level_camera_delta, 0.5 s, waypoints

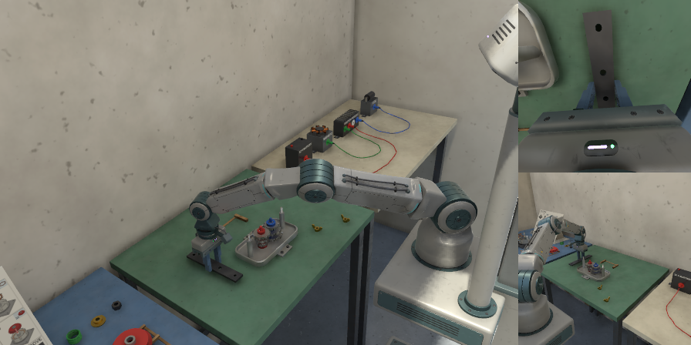R -218 945 1065, 0 100 0, -61 0 -79, 35. Base. Camera 970, -4 50 86, 100 7 0

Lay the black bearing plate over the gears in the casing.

R508397508500433500465
